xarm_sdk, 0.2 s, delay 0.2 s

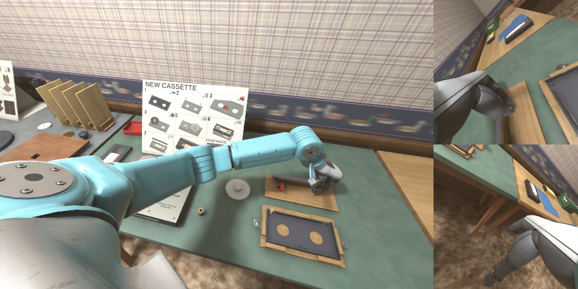R 302 -365 765, -13 0 -99, 99 0 -13, 96, tips 15 -12 123, 21 106 124, 4 106 125. L 636 55 788, 0 0 -100, -76 65 -1, 0, tips 15 -36 124, 16 -56 125, 6 -44 71. Base. Head 44 41. Camera 168 59 1275, 54 52 -66, 70 -72 0
right.set_servo_cartesian([301.6, -365.1, 764.8, -172.4, 0.0, 90.1])
right.set_gripper_position(850)
right.move_thumb(15.0, -12.0, 123.1)
right.move_index(21.2, 105.6, 124.3)
right.move_middle(4.0, 106.3, 125.3)
left.set_servo_cartesian([636.4, 55.2, 787.8, -179.7, 0.0, -130.5])
left.set_gripper_position(0)
left.move_thumb(14.9, -36.0, 124.3)
left.move_index(16.0, -56.3, 125.1)
left.move_middle(6.5, -43.9, 71.4)
base.move(0.0, 0.0, 0.0)
head.move(44.3, 41.4)

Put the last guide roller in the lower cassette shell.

right.set_servo_cartesian([301.7, -365.1, 764.7, -172.4, 0.0, 90.1])
left.set_servo_cartesian([632.2, 51.2, 808.5, -179.7, 0.0, -130.5])
left.set_gripper_position(4)
left.move_thumb(15.0, -37.5, 123.2)
left.move_index(15.8, -55.6, 125.4)
left.move_middle(6.4, -43.8, 71.7)
base.move(-0.1, 0.1, 0.0)
head.move(44.2, 41.4)
